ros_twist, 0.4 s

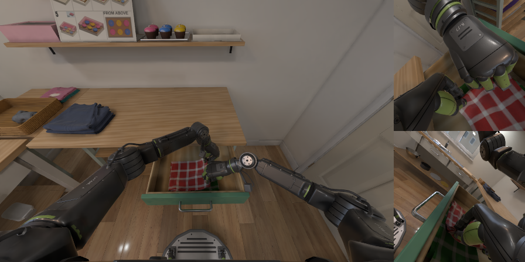R 374 -58 807, 0 28 -96, -1 96 28, 0, tips 12 39 125, 21 51 126, 5 54 126, -13 47 121, -27 49 109. L 484 -56 809, 0 29 -96, -1 96 29, 0, tips 19 -39 124, 22 -54 126, 5 -49 126, -12 -47 121, -27 -49 109. Base. Head 0 46. Camera 104 -1 1431, 70 0 -72, 0 -100 0

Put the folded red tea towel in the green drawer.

right_twist: {linear: {x: 0.000, y: -0.018, z: -0.017}, angular: {x: 0.03, y: 0.00, z: 0.00}}
right_gripper: {position: 0.000}
right_thumb: {thumb_x: 0.000, thumb_y: 0.000, thumb_z: 0.000}
right_index: {index_x: 0.000, index_y: 0.000, index_z: 0.000}
right_middle: {middle_x: 0.000, middle_y: 0.000, middle_z: 0.000}
right_ring: {ring_x: 0.000, ring_y: 0.000, ring_z: 0.000}
right_little: {little_x: 0.000, little_y: 0.000, little_z: 0.000}
left_twist: {linear: {x: 0.000, y: -0.017, z: -0.019}, angular: {x: 0.03, y: 0.01, z: 0.00}}
left_gripper: {position: 0.000}
left_thumb: {thumb_x: 0.000, thumb_y: 0.000, thumb_z: 0.000}
left_index: {index_x: 0.000, index_y: 0.000, index_z: 0.000}
left_middle: {middle_x: 0.000, middle_y: 0.000, middle_z: 0.000}
left_ring: {ring_x: 0.000, ring_y: 0.000, ring_z: 0.000}
left_little: {little_x: 0.000, little_y: 0.000, little_z: 0.000}
cmd_vel: {linear: {x: 0.000, y: 0.000}, angular: {z: 0.000}}
head: {pan: 0.00, tilt: 0.00}
